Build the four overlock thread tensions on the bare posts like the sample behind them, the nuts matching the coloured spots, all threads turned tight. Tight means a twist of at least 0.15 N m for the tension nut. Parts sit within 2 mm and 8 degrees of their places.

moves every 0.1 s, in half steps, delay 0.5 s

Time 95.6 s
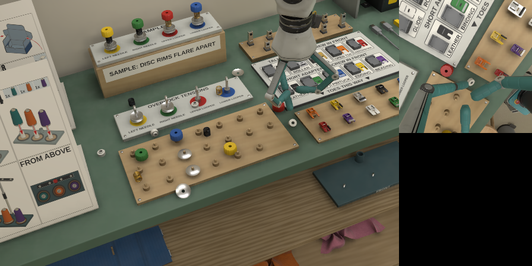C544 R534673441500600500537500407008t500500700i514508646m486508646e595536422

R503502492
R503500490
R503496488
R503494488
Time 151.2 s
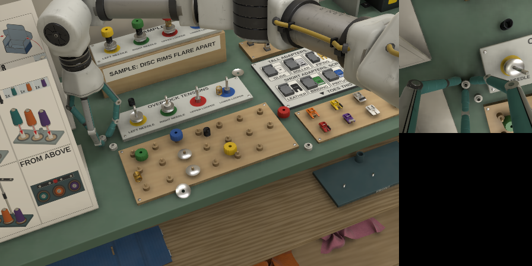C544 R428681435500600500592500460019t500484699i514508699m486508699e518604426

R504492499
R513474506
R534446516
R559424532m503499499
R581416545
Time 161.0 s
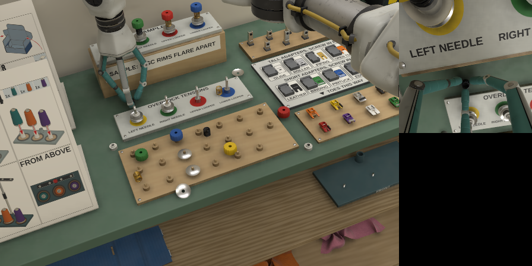C544 R442680464500600500595500468015t500486700i513507700m488507700e526597431

R504492497m506497498
R507484495
R511462479
R517440460
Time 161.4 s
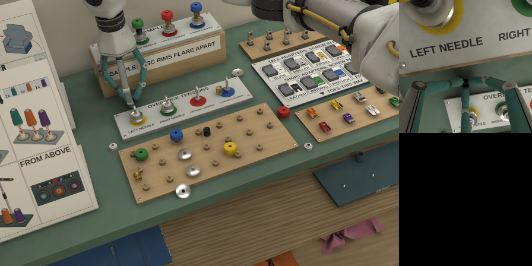C544 R442680464500600500595500468011t500489700i511506700m489506700e526597431

R524424439
R530422425
R528442425
R524466435
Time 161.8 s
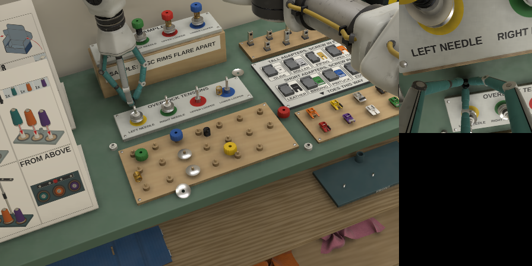C544 R442678464500600500595500468011t500489700i511506700m489506700e527597432

R516486456
hold
hold
hold
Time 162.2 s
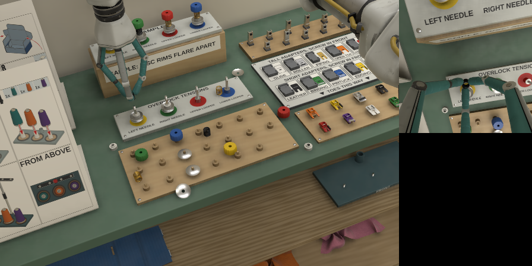C544 R446667454500600501595500468011t500489700i511506700m489506700e533588435

R504496499
hold
R504498499
R502502498i494498498
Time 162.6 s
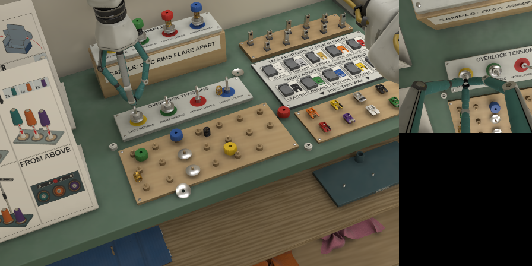C544 R448664447500600500595500468011t500489700i511506700m489506700e537583436

R502510498
R502520496
R504526497
R504526499
R502520498
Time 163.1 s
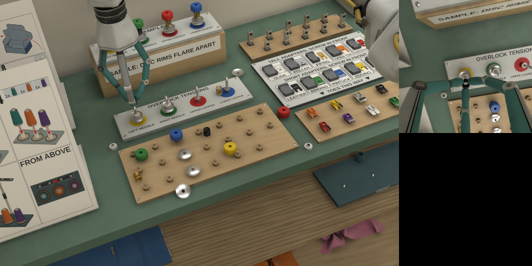C544 R448665447500600500595500468011t500489700i511506700m489506700e537582436

R502514498
R502508496
R502506498
hold
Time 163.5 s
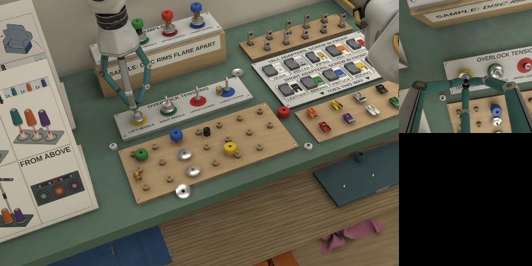C544 R448668447500600500595500468011t500489700i511507700m489506700e537583436

hold
Ri495496498
hold
hold
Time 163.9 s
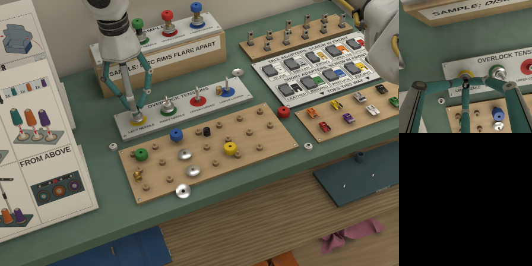C544 R448671447500600500595500468011t500489700i511507700m489506700e537584436

Rt500502499i497498499m503498499
Rt500501500i500501500m500499500
Rt500499500i501501500m499501500
Rt500498500i501501500m499501500
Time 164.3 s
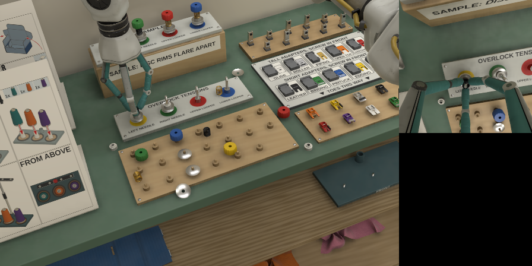C544 R448672447500600500595500468011t500489700i511507700m489506700e536584436

Rt500497500i502501500m498501500
Rt500497500i502501500m497501500
Rt500494500i505502500m495503500
Ri503501500
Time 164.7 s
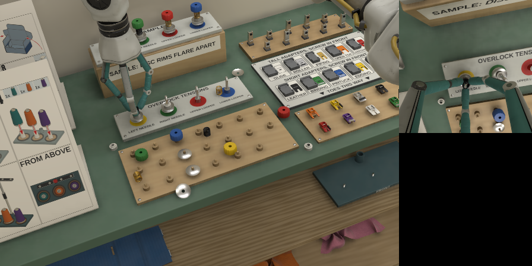C544 R448672447500600500595500468013t500488700i512507700m489506700e536584436

hold
hold
hold
R504490497
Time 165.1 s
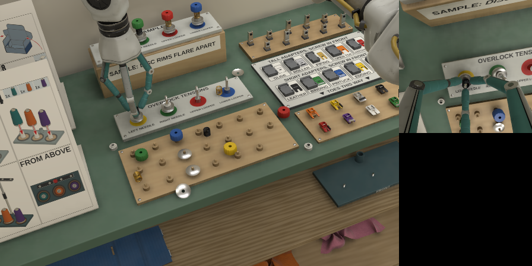C544 R448672447500600500595500468019t500485700i514509700m486508700e536584436

R509474495
R519450492
R540446485
R566462476
R585488468500510500500e560414504
R595504466500530500500
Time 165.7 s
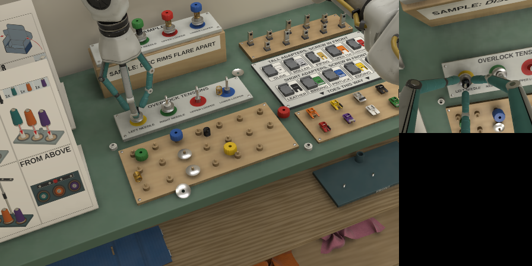C544 R448672447500600500595500468026t500480700i516510700m483510700e537584436

R597512464500556500500
R599514464498578500500
R597514464498592500500
R597516466498598500500
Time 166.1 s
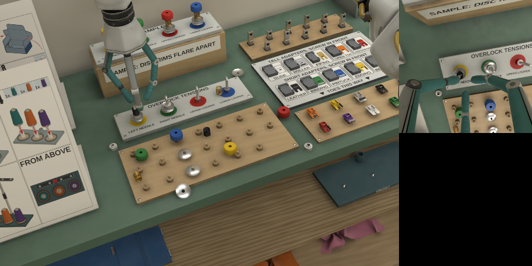C544 R453665445500600500595500468026t500480700i516510700m483510700e542575437

R589520467498592500500
R576528471498580500500
R555526479500558500500e515482494
R532518488500534500500e506500501
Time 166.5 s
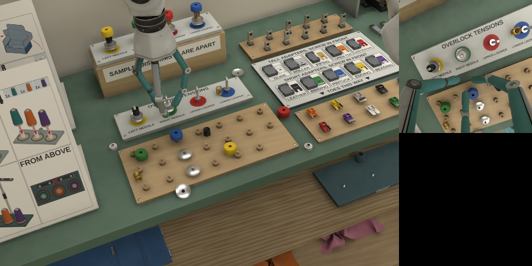C544 R469666439500600501583501444026t500480700i516510700m483510700e553559436

hold
hold
hold
R502496498
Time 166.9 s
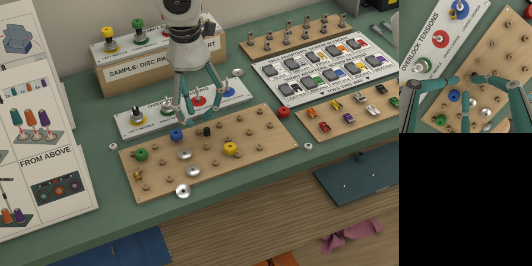C544 R484670434500600500542500409026t500480700i516510700m483510700e560548433

hold
R502498498
R502502498
R500506498
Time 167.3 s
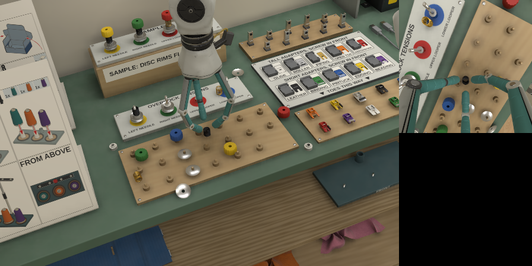C544 R488673433500600500528500404026t500480700i516510700m483510700e562547433

R500510498
R502512498
R502512498
R502512498
R502512498
R502512498
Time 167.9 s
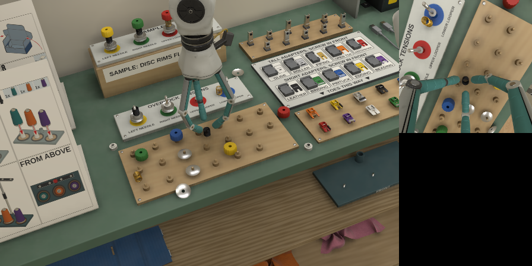C544 R488673433500600500528500404026t500480700i516510700m483510700e561547433

R502510498
R502508498
hold
hold
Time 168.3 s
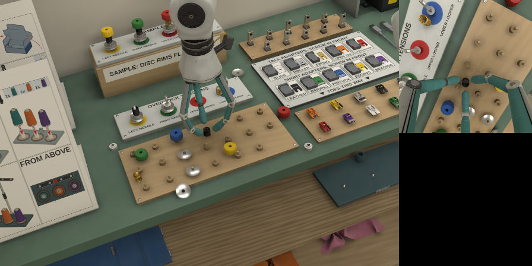C544 R488676433500600500528500404026t500480700i516510700m483510700e560549433

hold
hold
hold
hold
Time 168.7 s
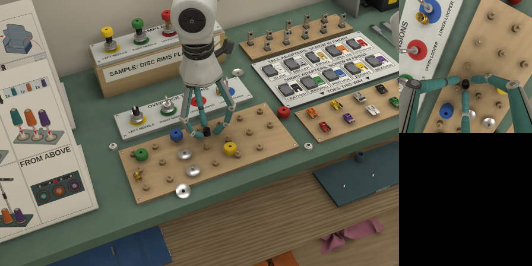C544 R488678433500600500528500404026t500480700i516510700m483510700e559550434

R500498498
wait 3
Rt500504500i496498500m504497500
Rt500506500i495497500m506496500
Rt500506500i495497500
Rt500506499i495497499m506497499
Rt500506499i495497499m506497499
Rt500502499i497498499m504498499
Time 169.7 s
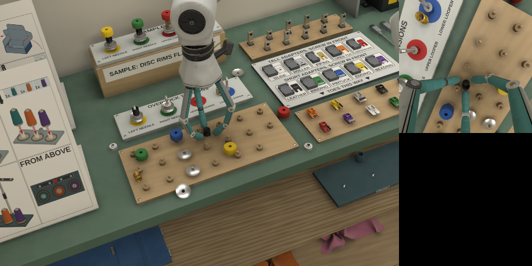C544 R488679433500600500528500404026t500481700i516509700m483510700e559550434

Rt500504498i494496497m506496497
Ri493496497
R500496498i494497498
R500492498t500504499
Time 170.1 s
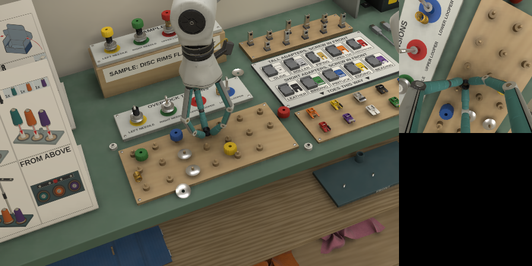C544 R488679433500600500528500404012t500488700i511506700m489506700e559550434

R498482500
R486460512
R470442528
R447438550
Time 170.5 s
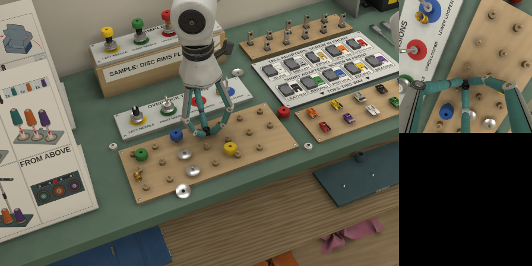C544 R488679433500600500528500404011t500488699i511506699m490506700e559550434

R431446564
R420454573
R420462573
R429480566500500500500
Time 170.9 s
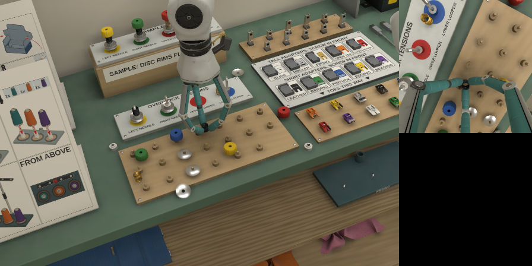C544 R486675434500600500528500404011t500488699i511506699m490506699e560549434

R445498552
R468506530
hold
hold
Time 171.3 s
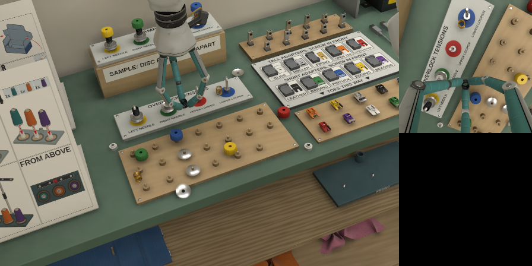C544 R474666445500600500528500404011t500488699i511506699m490506699e556552434

hold
hold
hold
R502500498
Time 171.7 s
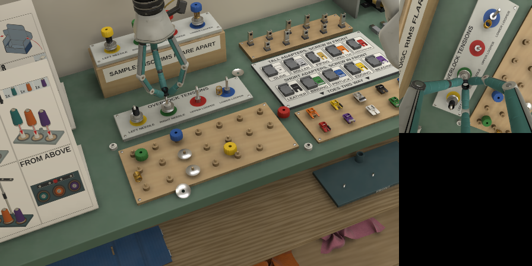C544 R465666454500600499528499404011t500488699i511506699m490506699e549561436

R504504499
R504514499
R502522498
R502526498i493498498m505496498
R502524498
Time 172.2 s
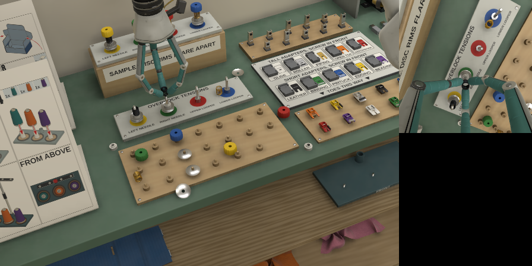C544 R465666454500600500528500404011t500488699i511506699m490506699e548561436

R502518498
R502512498
R502508498
R502504498
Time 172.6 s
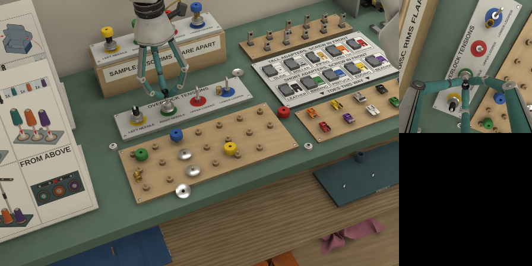C544 R465668454500600500528500404011t500488699i511506699m490506699e548562436

R502502498
Ri495496498m506497498
hold
hold
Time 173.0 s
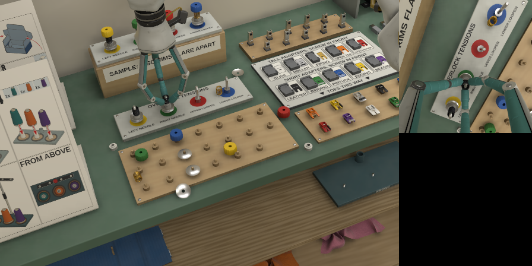C544 R465672454500600500528500404011t500488699i510507699m489505700e547564436

Rt500503499i495498498m504498498
Rt500501500i498499500m501499500
Rt500499500i500501500m499500500
Rt500499500i501501500m499500500
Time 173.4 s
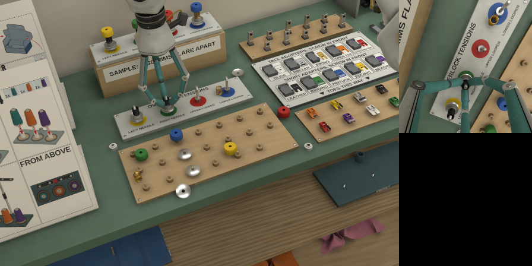C544 R465673454500600500528500404011t500488699i510506699m489506700e547564437

Rt500498500i502501500m499501500
Rt500497500i502501500m498501500
Rt500494500i505503500m495503500
Rt500490500i509505500m491505500
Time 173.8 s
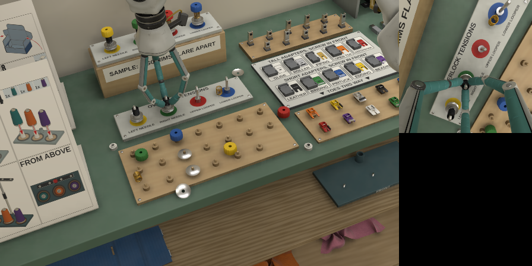C544 R465673454500600500528500404012t500488699i511506700m489506700e547565437

Rm493505500
hold
hold
hold
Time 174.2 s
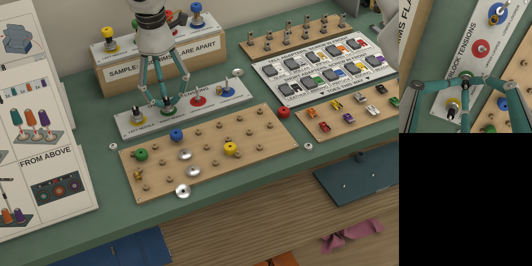C544 R465673454500600500528500404017t500485699i513507700m487507700e547564437

hold
R502492498
R504484497500496500500
R514462488500478500500
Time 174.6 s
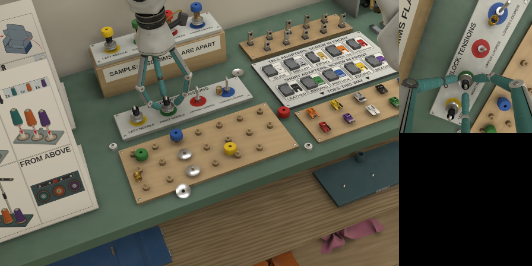C544 R465673454500600500528500404037t500475700i521512700m479513700e547564437

R523444477500456500500e524478499
R537448462500424500500
R548468452500400500500
R557488445500386500500
R558500443500382500500
R558504443500380500500
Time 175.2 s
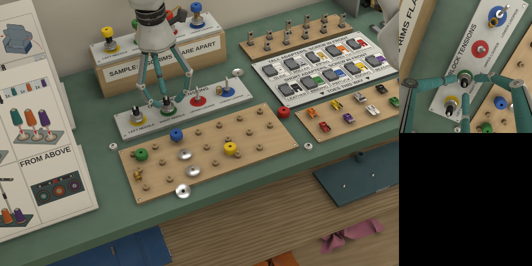C544 R466670453500600500535500406037t500475700i521512700m479513700e548563436

R558508443500378500500
R558508443498378500500e542498501
R558508441498378498500e540500501
R558508441500378498500e538502501
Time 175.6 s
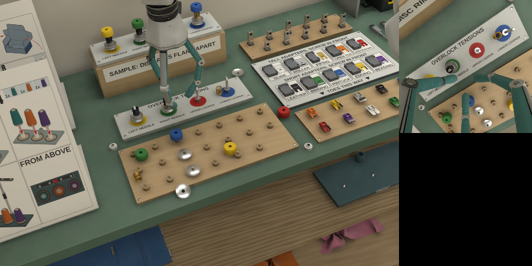C544 R474665445500600500580500440037t500475700i521512700m479513700e555556436

R558508443500378500500
R558510443500380500500
R558512443498382500500
R553520446500390498500
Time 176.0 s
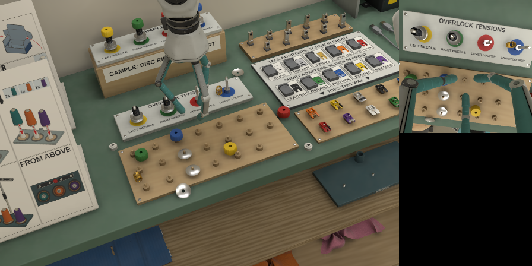C544 R483667436499600500600500508037t500475700i521512700m479513700e563552435

R546526453500404498500
R530520470500436500500
R516512484498468500500
hold
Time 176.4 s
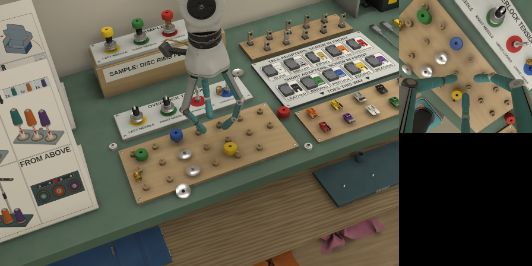C544 R493669426499600501570500572037t500475700i521512700m479513700e570551434

hold
hold
hold
hold
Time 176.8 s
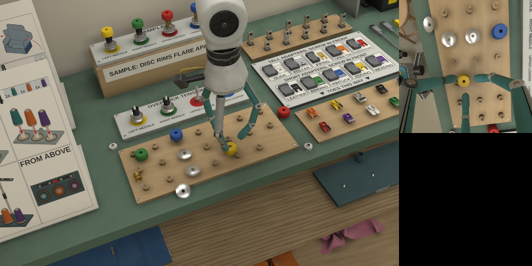C544 R500673419499600501526500597037t500475700i521512700m479513700e574551434

R500500498
R500504498
R502508498
R502510498
R502512498
R500512498
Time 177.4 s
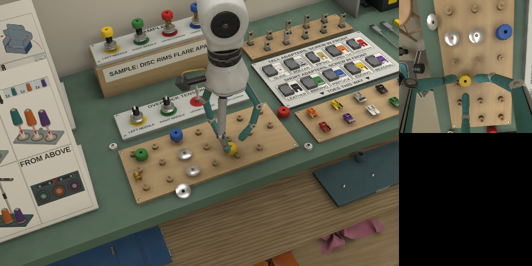C544 R500673419500600500524500597037t500475700i521512700m479513700e574551434

R500512498
R500512498
R502512498
R502512498
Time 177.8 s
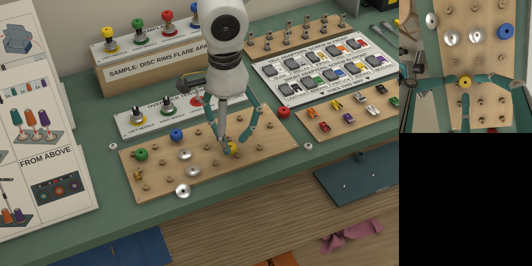C544 R500675419500600500524501597037t500475700i521512700m479513700e573552434

hold
hold
hold
Rt500501500i499499500m501499500
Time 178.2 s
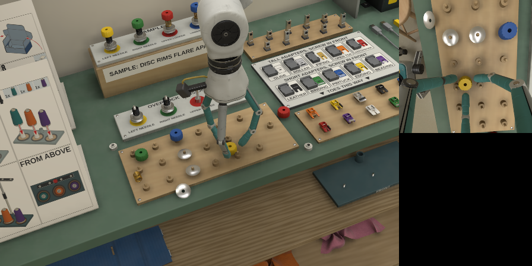C544 R500677419500600500524501597037t500475700i521512700m479513700e572552435

Rt500505500i495497500m505497500
hold
Rt500505500i495497500m505497500
Rt500505500i495497500m505497500
Rt500505500i495497500m505497500
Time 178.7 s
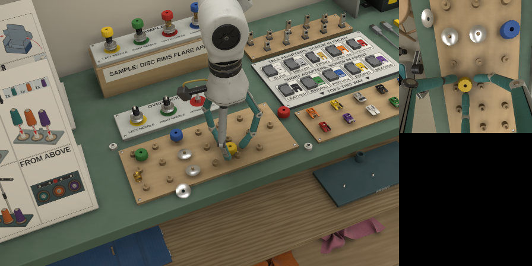C544 R500679419500600500524500597037t500475700i521512700m479513700e571553435

Rt500503499i495497498m505497498
Rt500507497i490494495m510494495
Rt500508497i488493495m511493495
R502494498i489494496
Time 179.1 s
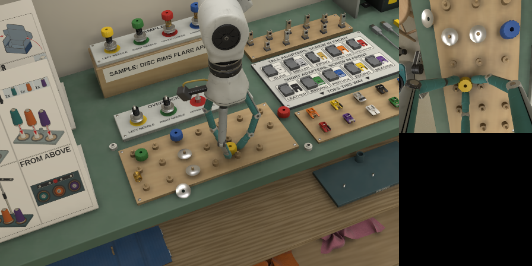C544 R500679419500600500524500597025t500481700i516509700m484510700e571553435

R500490498
R483480506500488500500e499512504
R457468521500470500500e489524509
R429464537500450500500e470538512
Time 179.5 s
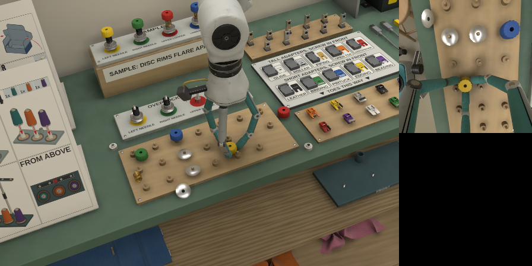C544 R500679419500600500524500597022t500482699i515508699m485509699e571553435

R407466549502436500500e452550516
R394472555502428500500
R388474556502426500500
R388476558500424500500
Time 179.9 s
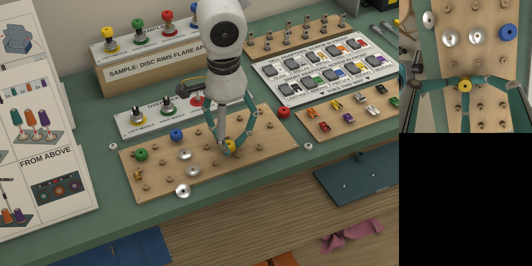C544 R499677420500600500520500598022t500482699i515508699m485509699e572553435

R390476557500424500500
R390476557500424500500
R390476557502424502500
R398478554502428502500
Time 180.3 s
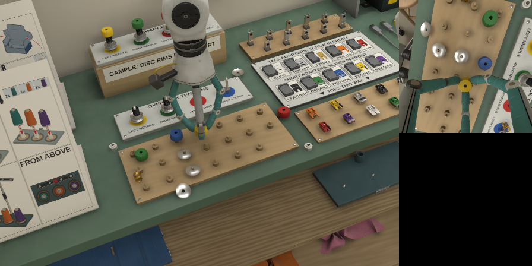C544 R483672428500600500483500599022t500482699i515508699m485509699e565560437

R411484547502436502500
R439490533502454500500
R468494516
hold
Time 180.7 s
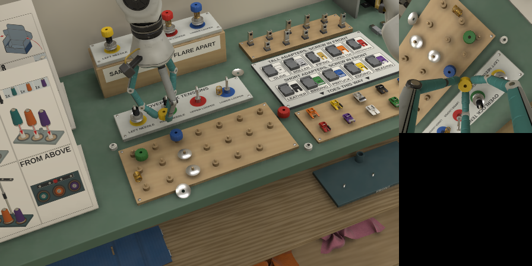C544 R463668439501600499442501581022t500482699i515508699m485509699e552571439

hold
R502496498
hold
hold
